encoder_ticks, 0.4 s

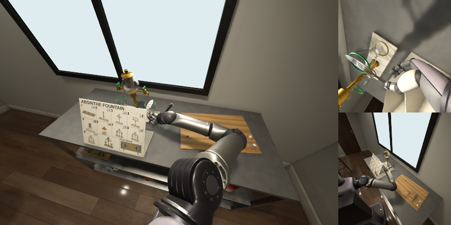R joints 128 123 42 118 50 37 20, 438 -444 149, 99 -13 -2, -2 1 -100, 18, tips 13 24 104, 19 55 105, 6 55 105, -8 34 55. Torso joints 828. Base. Head -61 46. Camera 88 -73 682, 34 -61 -72, -88 -48 0
3509,3450,2521,3391,2623,2464,2271,18,13,24,104,19,55,105,6,55,105,-8,34,55,828,0,0,2048,1351,2569

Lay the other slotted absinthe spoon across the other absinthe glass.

3493,3467,2536,3405,2626,2464,2260,19,13,24,104,20,55,105,6,54,105,-8,34,55,828,0,0,2048,1351,2569
